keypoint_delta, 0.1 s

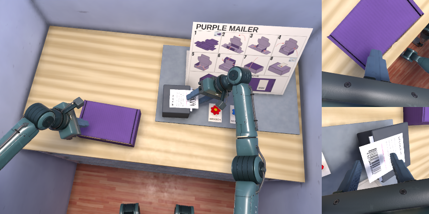R 131 926 336, -60 79 -9, -80 -60 3, 55. L -276 867 219, 30 94 13, 37 1 -93, 0. Base. Camera 1026, 0 95 31, 100 1 0

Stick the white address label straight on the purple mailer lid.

R491511501502500496502500497 L500500500 B500500500
